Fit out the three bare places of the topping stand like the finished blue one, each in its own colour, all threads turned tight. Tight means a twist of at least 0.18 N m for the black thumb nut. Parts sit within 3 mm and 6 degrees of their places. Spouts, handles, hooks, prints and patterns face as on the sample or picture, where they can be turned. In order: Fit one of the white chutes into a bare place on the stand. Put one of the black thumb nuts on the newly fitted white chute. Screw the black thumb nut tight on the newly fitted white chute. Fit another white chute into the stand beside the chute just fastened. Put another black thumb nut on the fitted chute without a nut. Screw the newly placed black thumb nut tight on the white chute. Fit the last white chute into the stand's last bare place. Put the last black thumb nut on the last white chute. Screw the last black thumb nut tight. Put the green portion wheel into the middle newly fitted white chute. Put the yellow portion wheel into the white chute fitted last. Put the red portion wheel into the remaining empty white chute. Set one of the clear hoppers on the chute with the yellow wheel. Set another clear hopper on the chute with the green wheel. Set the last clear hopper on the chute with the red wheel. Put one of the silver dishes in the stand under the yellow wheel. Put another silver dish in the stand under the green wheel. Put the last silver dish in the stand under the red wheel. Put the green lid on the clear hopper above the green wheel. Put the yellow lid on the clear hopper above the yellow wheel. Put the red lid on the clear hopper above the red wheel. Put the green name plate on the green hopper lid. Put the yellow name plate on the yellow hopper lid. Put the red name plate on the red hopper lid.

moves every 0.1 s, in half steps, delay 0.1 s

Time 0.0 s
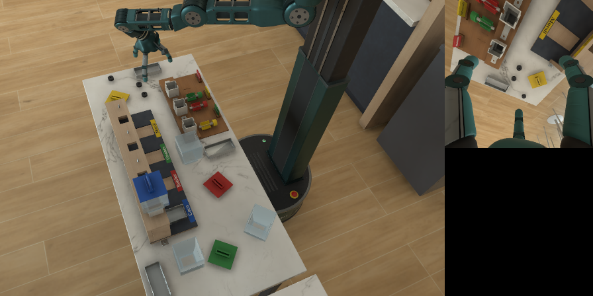C556 R442775532500600500407500462148t500416653i573542653m427542653e488698518

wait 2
R498502498498496502500
R494506496496492502500
R488510494496488504500
R486516492494482506500e506540496
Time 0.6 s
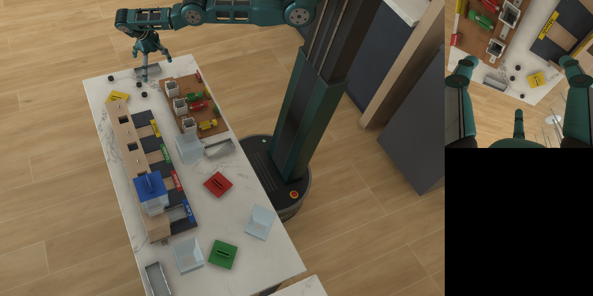C556 R441777531498600498410497458148t500416653i573542653m427542653e489700518

R482516490492476508500e506540494
R482520488492472508500e514544494
R484520486492468510500
R486522486492462510500
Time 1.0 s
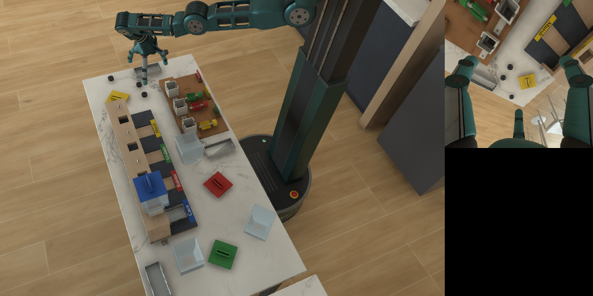C556 R437780528493599491420489441148t500416653i573542653m427542653e492710517

R490522486492458510500
R496520486494456508500
R504520486496454508500
R510516486498452508500
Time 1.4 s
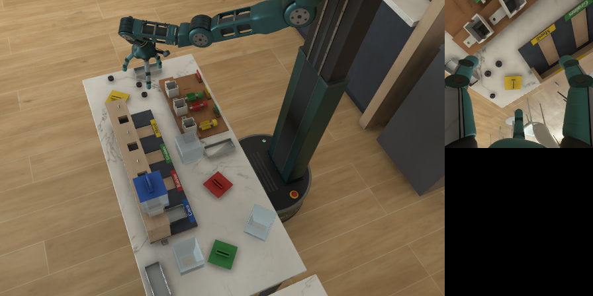C556 R436785525492598483444482419148t500416653i573542653m427542653e497723515

R518514490500450508500
R526512494504450506500
R532510498506452504500
R538506500508454502500
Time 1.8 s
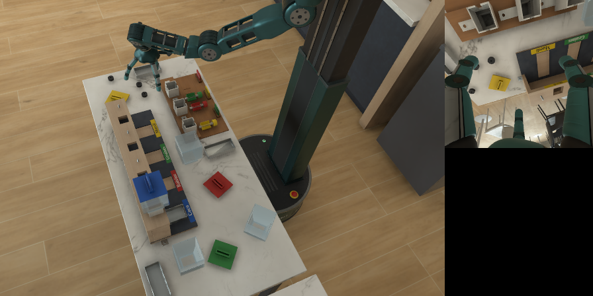C556 R441787524494598483478482404148t500416653i573542653m427542653e506737513

R542502502508456502500
R544500504510458502500
R544496506512460500500
R544494510512464498500
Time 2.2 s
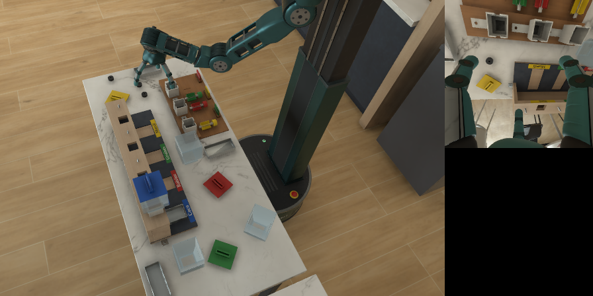C556 R449788525497599488506488401148t500416653i573542653m427542653e517748511

R540494510512470498500
R538494510512476498500
R534494508510478498500
R526494508508484500500
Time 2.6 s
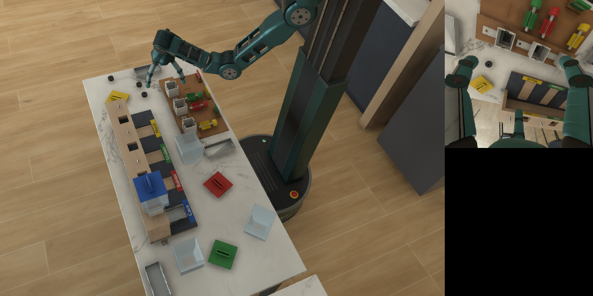C556 R459786527500600497529497404148t500416653i573542653m427542653e525754510

R518496506506488500500
R512498504
R504498500502498498500
hold
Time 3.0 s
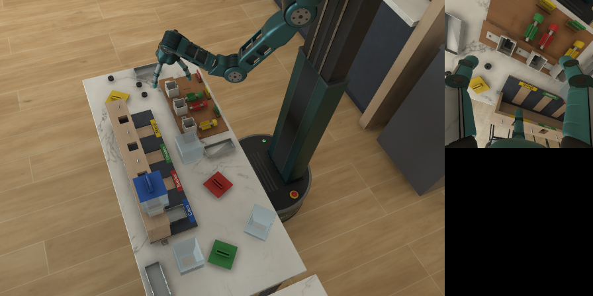C556 R462785529500600500534500406148t500416653i573542653m427542653e527755510

R498500500500500500500
R500500500
Rt500502500i499499500m501499500
R506504490500492500500t500507500i494497500m506497500
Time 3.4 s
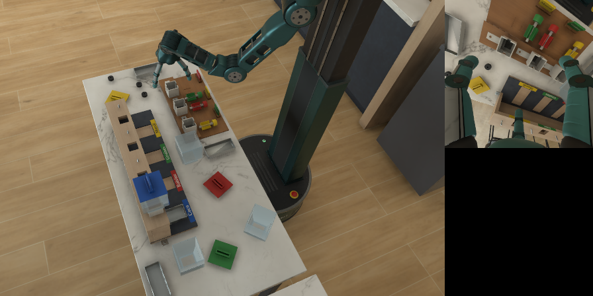C556 R461785528500600500534500406148t500416653i573542653m427542653e527755510

R514510476500480500500t500512500i490494500m510494500
R526516456500466500500t500511500i490494500m510494500
R535520442500454500500t500508500i491495500m509495500
R539526432500446500500t500506500i491495500m509495500
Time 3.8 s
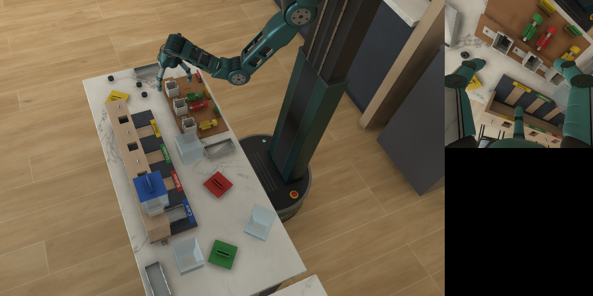C556 R465788522500600500550500414127t500428653i562536653m438536653e535760507

R541528428500442500500t500504500i491495500m509495500
R543528426500440500500t500505500i491495500m509495500
R543528428498440500500t500507500i491495500m509495500
R541528430498442500500t500508500i490494500m510494500
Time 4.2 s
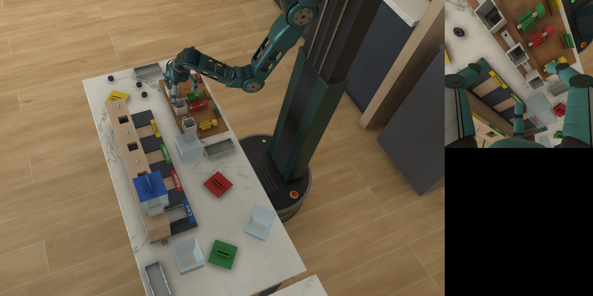C556 R475794505500600501585500448104t500436653i551529653m449529653e549765505

R539528432498444500500t500508500i490494500m510494500
R535530442498452500500t500508500i496498500m504498500
R526530454498460500500t500508500i496498500m504498500
R514530472500472500500t500508500
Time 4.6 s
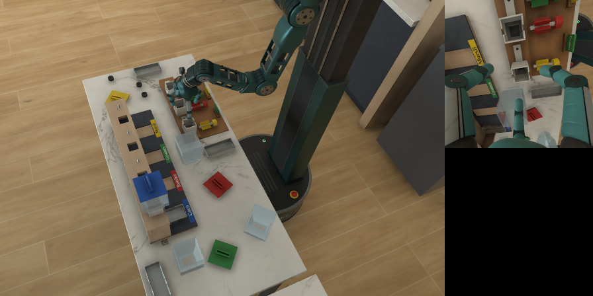C556 R482800492500600500598500481085t500446653i543525653m457525653e559767505

R506530488500484500500t500503500i499499500m501499500
R502520498t500504499i490494498m510494498
Rt500501500i499499500m501499500
Rt500504499i496497499m504497499
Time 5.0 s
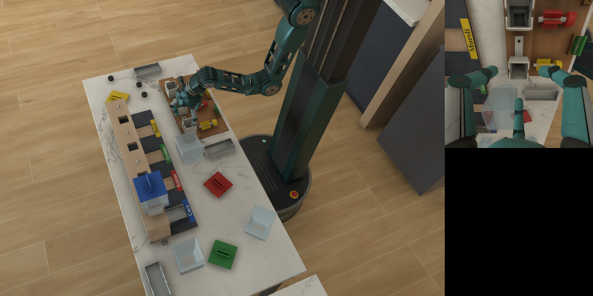C556 R483805491500600500599500489072t500451652i537521652m463521652e561767506

R500500500t500502500i504502500m496502500
Rt500502500
R500514500
R500532500
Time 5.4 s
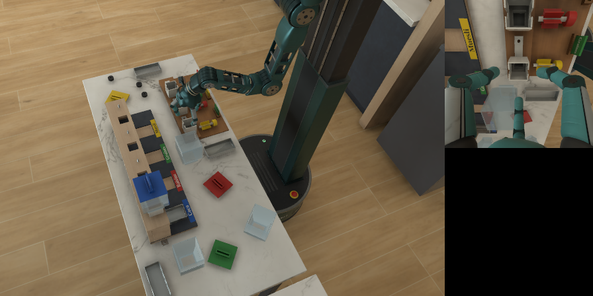C556 R483805491500600500599500488075t500453652i539523652m461523652e562767506

R500546500
R500554500498502500500
R500548500
R500538500
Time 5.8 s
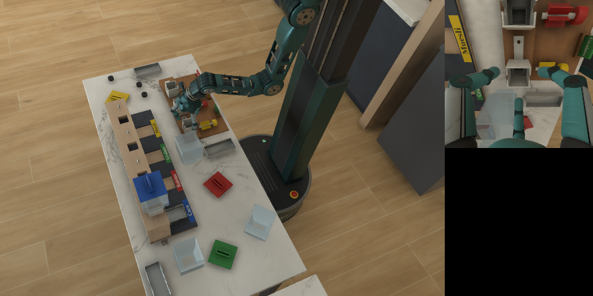C556 R483816491500600499599500487076t500454652i540523652m460523652e564768506

R500528500
R500522500
R500514500
hold
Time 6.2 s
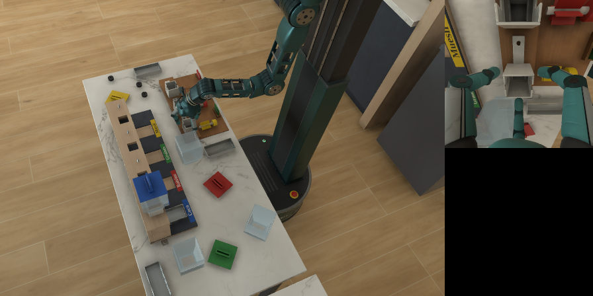C556 R483821491500600499599500487076t500454652i540523652m460523652e564768507

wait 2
Rt500504500i496498500m504498500
Rt500505500
Rt500505500
Rt500505500i496498500m504498500
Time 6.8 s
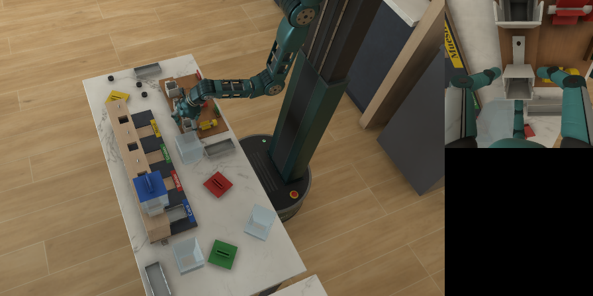C556 R483821491500600499599500487069t500457652i537522652m463522652e564768507

Rt500505500i496498500m504498500
Rt500505500
Rt500505500i496498500m504498500
Rt500505500i496498500m504498500
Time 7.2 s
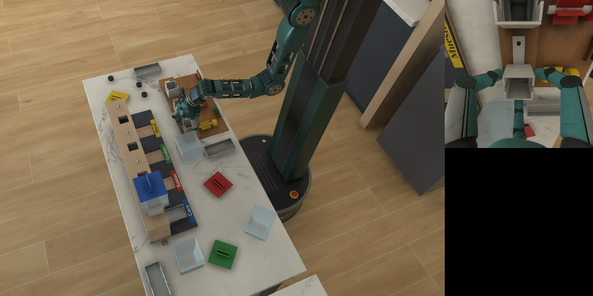C556 R483821491500600499599500487059t500463653i534519652m467519652e564768507

Rt500501500i501500500
Rt500499500m503498501
Rm503498500
Rm504498500
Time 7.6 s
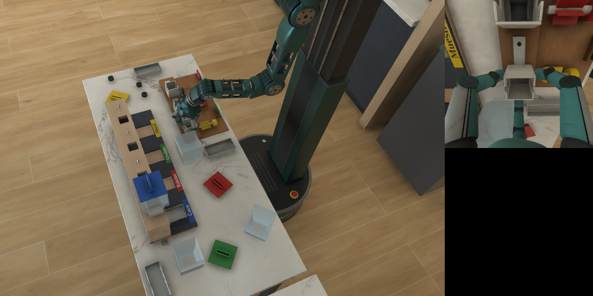C556 R483821491500600499599500487057t500463653i534520652m470517653e564768507

Rm504497500
Rm504498500
Rm504498500
Rm504497500
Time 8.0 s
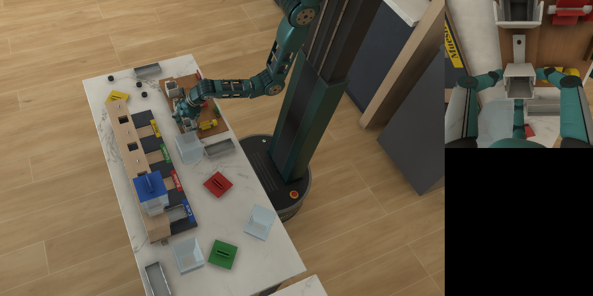C556 R483821491500600499599500487055t500463653i534520652m474515653e564768507

Rt500506499i495497499m506497498
Rt500512497i487492497m512493495
Rt500517494i480488493m519489490
Rt500515495
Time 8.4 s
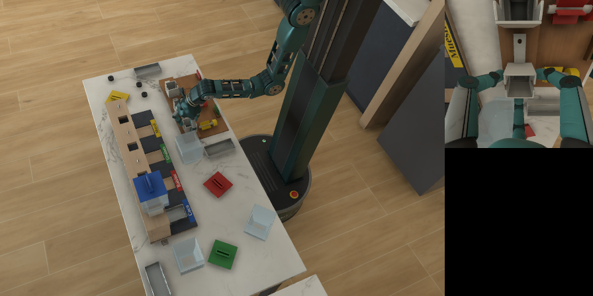C556 R483821491500600499599500487050t500466652i533519652m476514652e564768507

hold
Rm517490492
R500500502
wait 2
R500484502
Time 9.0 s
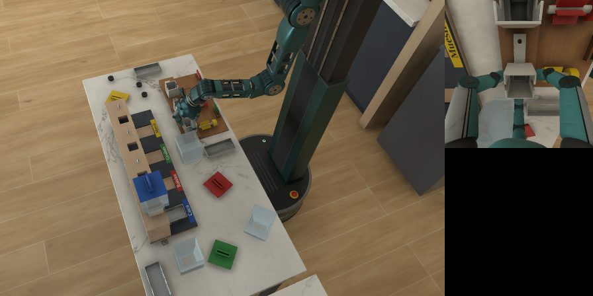C556 R483821491500600499599500487048t500467652i532519652m477513651e564768507

R500464500
R498444496
R498430490
R498418476502498500500
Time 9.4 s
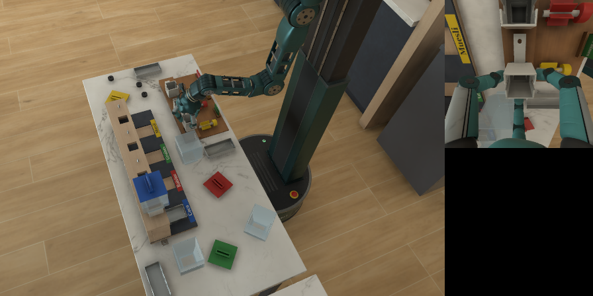C556 R483810490500600499599500487048t500467652i532519652m477513651e563767506

R498412460
R499412446
R499418440
R499434438498498498500
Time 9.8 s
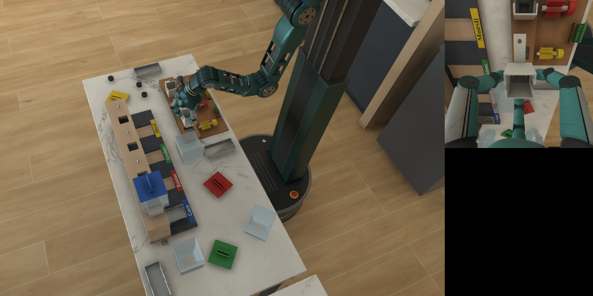C556 R483792480499600500599501488048t500467652i532519652m477513651e554766501

R497448434
R497460424500498500500
R497470416
R497476412
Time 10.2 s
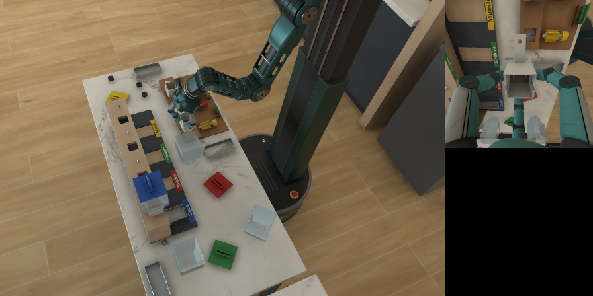C556 R482783464499600500599501490048t500467652i532519652m477513651e546762492

R497478414i481490493m517491493
R499482430498498498500
R498488454
R498494478
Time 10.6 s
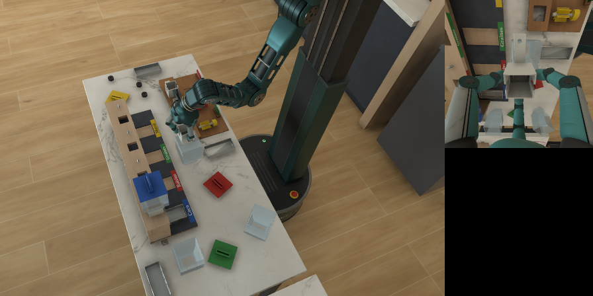C556 R482779448500600500600500490048t500467652i532519652m477513652e541758483

hold
hold
R500500500500500502500
R500500500
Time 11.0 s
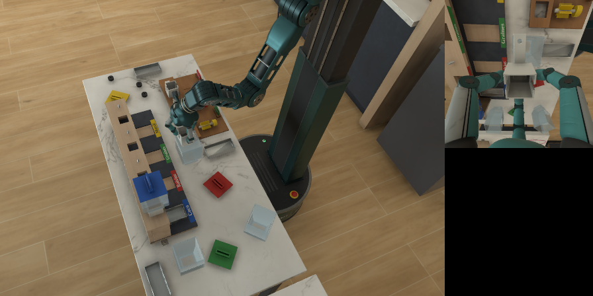C556 R482779448500600499600500490048t500467652i532519652m477513652e541758482

hold
Ri481490493m517492493 B501500500
Ri481490493m517492493 B508500500
Ri481490493m517492493 B522500500
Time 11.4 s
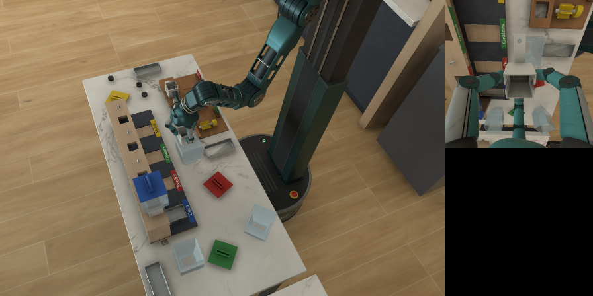C556 R481778448499600499600501490048t500467652i532519652m477513652e541758482

Ri480490493m517492493 B538500500
Ri480490493m517492493 B550500500
Ri480490493m517492493 B556500500
Ri480490493m517492493 B557500500
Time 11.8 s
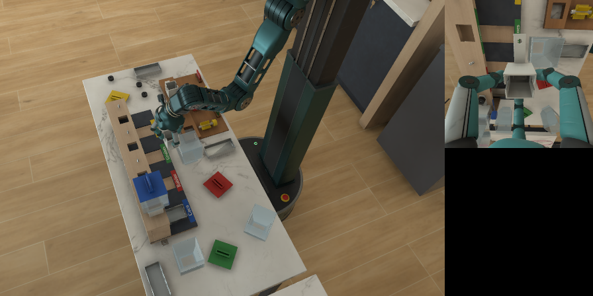C556 R460779439500600500600500490048t500467652i532519652m477513652e523758475

Ri480490493m517492493 B552500500
R506496502500500500500i480490493m517492493 B543500500
Ri480491493m517492493 B530500500
Ri480491493m517492493 B515500500
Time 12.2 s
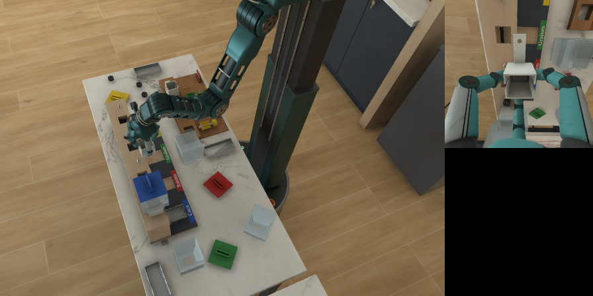C556 R445779433500600500600500490048t500467652i532519652m477513652e505758468

Ri480491493m517492493
Ri480491493m517492493
Ri480491493m517492493
Ri480491493m517492493
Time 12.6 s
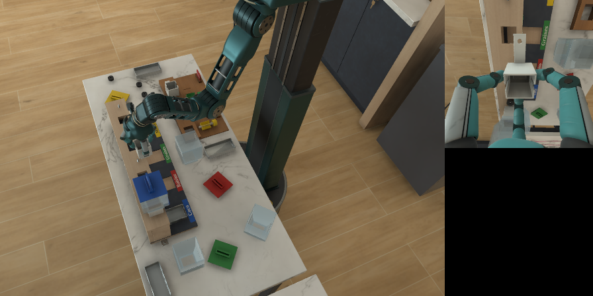C556 R446779433500600500600500490048t500467652i532519652m477513652e504758467

Ri480491493m517492493
Ri480491493m517492493
Ri480491493m517492493
Ri480491493m516492493
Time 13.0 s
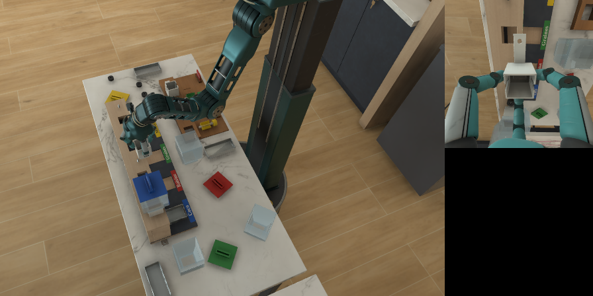C556 R445779433500600500600500490048t500467652i532519652m477513652e504758467

Ri480491493m516492493
Ri480491493m516492493
R498502492i480491493m517492493
R498504472i480491493m516492493
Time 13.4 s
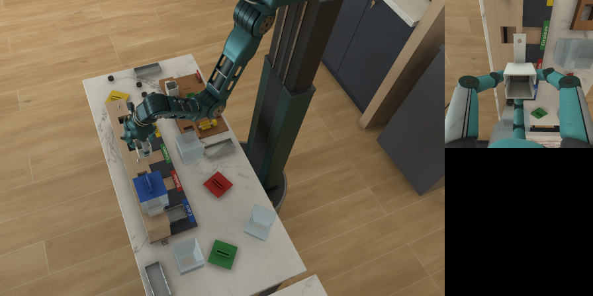C556 R445779432500600500600500490048t500467652i532519652m477513652e504758467

R498504450502502500500i480491493m516493493
R499508430502504500500i480491493m516493493
R499514428i480491493m516493493
R499520442500502500500i480491493m516493493
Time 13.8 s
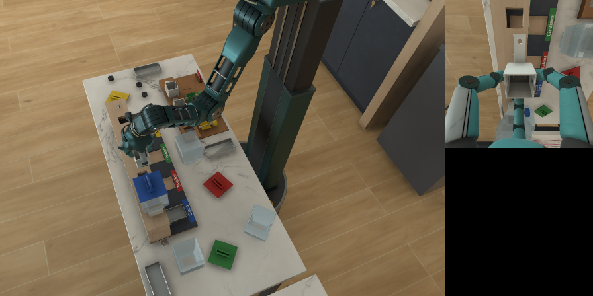C556 R444781419500600501599500489048t500467652i532519652m477513652e502754459

R498524464500502502500i480491493m516493493
R500522484500502502500i480491493m516493493
R500518498i480491493m516493494
Ri480491493m516493494
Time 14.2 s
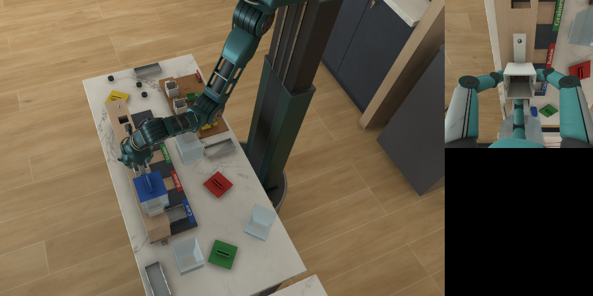C556 R444786415499600501599501487048t500467652i532519652m477513652e503753457

R500502500i480491493m516493494
Ri480491493m517493493
Ri480491493m517493493
Ri479491493m517493493
R502502502498500498500i479491493m517493493
R502504502i479491493m517493493
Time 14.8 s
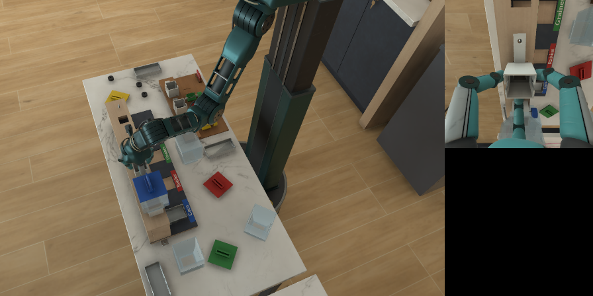C556 R444786415499600501599501487048t500467652i532519652m477513652e503753458

R502506502i479491493m517493493
R500504500498500500500i479491493m517493493
R500502500i479491493m517493493
Ri479492492m517493493
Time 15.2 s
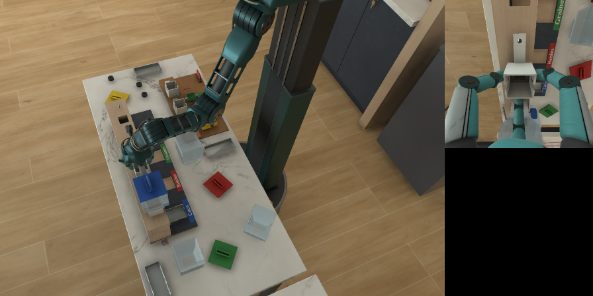C556 R445787415500600499599500487048t500467652i532519652m477513652e503754458

Ri479492492m517493493
Ri479492492m517493493
Ri479492493m517493493
Rt500514495i479492493m517493493
R502500500i479492493m517493493
R502502502i479492493m517493493
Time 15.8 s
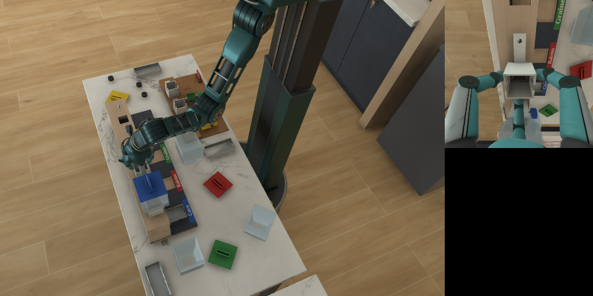C556 R445787415500600499599500487048t500467652i532519651m477513652e503754458

R502506502i479492493m517493493
R500508502i479492493m517493493
R500512500i479492493m517493493
R500516500i479492493m517493493
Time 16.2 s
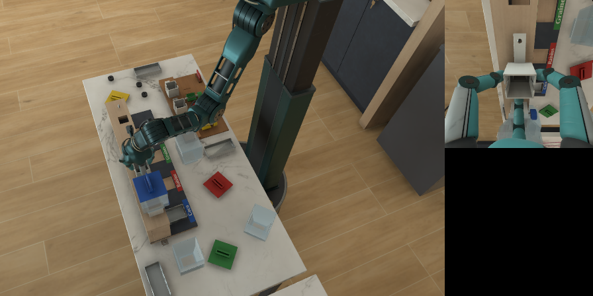C556 R445788415500600499599500487048t500467652i532519651m477513652e504754459

R500520500i479492493m517493493
R500520500i479492493m517493494
R502516500i479492493m517493494
Ri479492493m516493494
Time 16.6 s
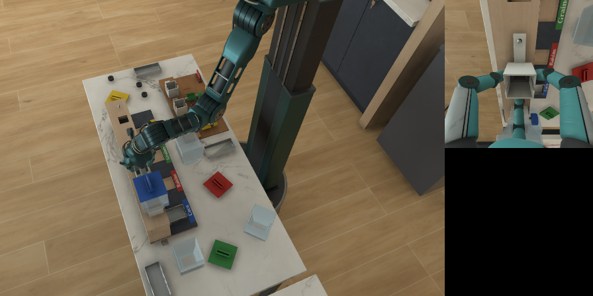C556 R445793415500600499599500487048t500467652i532519651m477513652e505755460

R500502500i479492493m517493493
Ri479492493m517493493
Ri479492493m517493493
Rt500509497i487495496m510496496
Rt500501500i498499500m502499500
Rt500499500i501500500m499500500
Rt500499500i501501500m499501500
Rt500498500i501501500m498501500
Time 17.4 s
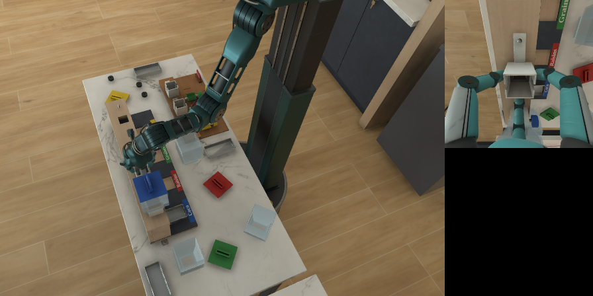C556 R445793415500600499599500487052t500464652i534520652m475514652e505755460

Rt500498500i502501500m498501500
Rt500492500i507504500m491505500
Rt500491500i508505500m487507500
Rt500494500i506503501
Ri501501501
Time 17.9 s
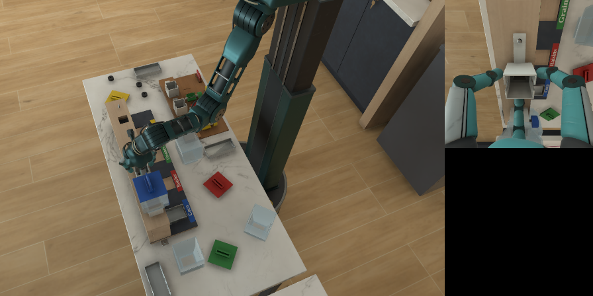C556 R445793415500600499599500487070t500457652i540523652m466520653e505755460

Ri498499501
Ri497498500
hold
hold
R500484500
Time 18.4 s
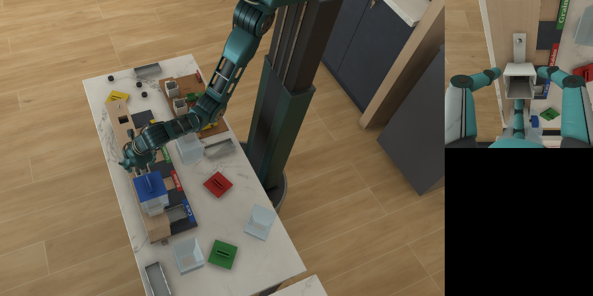C556 R445793415500600499599500487072t500456652i539523653m462522653e505755460

R500468500
R500460500
R500466500
R500480500
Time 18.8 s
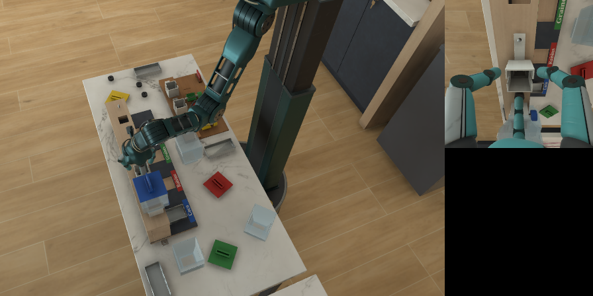C556 R445787415500600499599500487072t500456652i539522652m462522653e503754458

R500492500
hold
hold
R500486508500502498500t500502500i498499500m503499500
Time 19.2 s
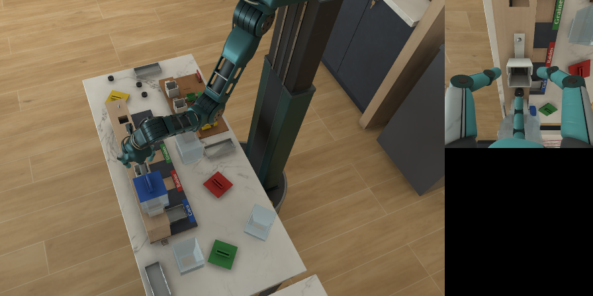C556 R445785415500600499599500487072t500456652i539522652m462522653e503753458

R498472518500506498500t500508500i493496500m507496500
R494478544500510500500t500512500i490494500m511494500
R491494570500512500500t500512500i490494500m510494500
R489508592500514500500t500502500i496498499m504498499
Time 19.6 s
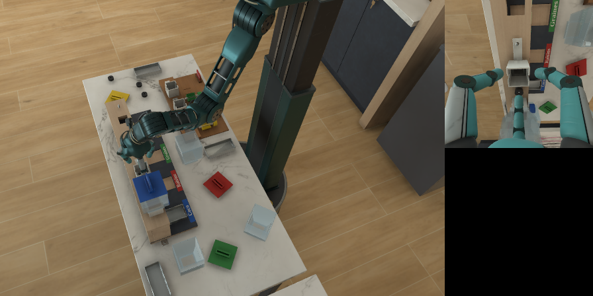C556 R444781421500600499598499482055t500465652i532518653m469518653e502755462

R487518602500516500500t500507498i490494497m510494497
R487526608500518500500t500501500i499500500m501499500
R487528606502518500500t500507498i493496498m507496498
R487530604502518500500t500499501i502501501m497501501
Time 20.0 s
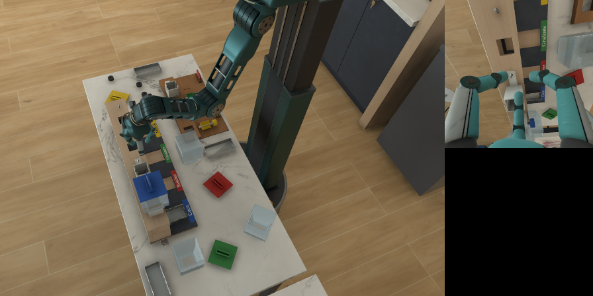C556 R441785443500600498596499470041t500470652i525515651m476514651e505760473

R485530604502518500500t500502500i496498499m504498499
R485530606502518500500t500497502i503501502m497502502
R487530606502518500500
R487530604500518500500
